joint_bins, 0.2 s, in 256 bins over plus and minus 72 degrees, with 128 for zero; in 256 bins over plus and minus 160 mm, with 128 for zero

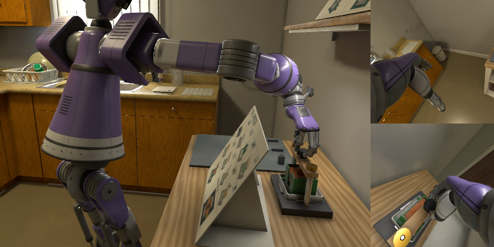R joints 58 90 -63 89 62 -98 130, 265 -630 1023, 1 1 -100, -64 -77 -1, 27, tips 7 26 124, 25 67 125, 6 68 125, -10 43 55. L joints 51 44 -23 121 42 -101 37, 464 227 1121, 0 0 -100, -100 0 0, 96, tips 15 12 123, 21 -106 124, 4 -106 125, -13 -107 122. Torso joints 529. Base. Camera -619 -858 1356, 75 59 -29, 62 -79 2

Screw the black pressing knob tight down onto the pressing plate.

128 128 128 128 128 128 128 63 117 105 135 131 139 131 129 138 131 128 128 129 128 128 128 128 128 128 128 255 128 128 128 128 128 128 128 128 128 128 128 128 128 128 128 128
